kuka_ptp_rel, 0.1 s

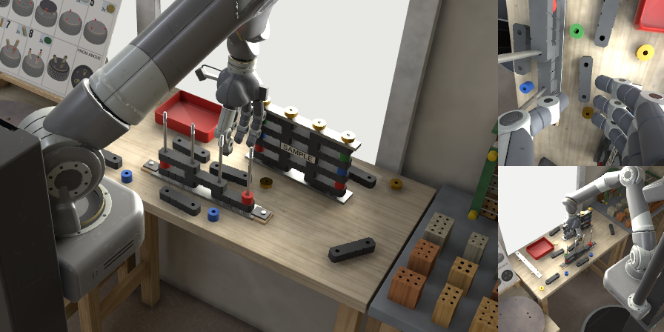R joints 32 49 45 104 -59 63 9, 570 15 948, -12 -2 -99, 98 13 -12, 34, tips 0 -30 176, 30 28 178, 0 28 178, -30 28 178. Torso joints 847. Base. Camera -554 -716 1975, 66 40 -63, 56 -83 6

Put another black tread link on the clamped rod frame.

PTP_REL {A1 -0.64, A2 1.34, A3 -0.84, A4 -0.44, A5 -0.41, A6 -0.63, A7 0.04}
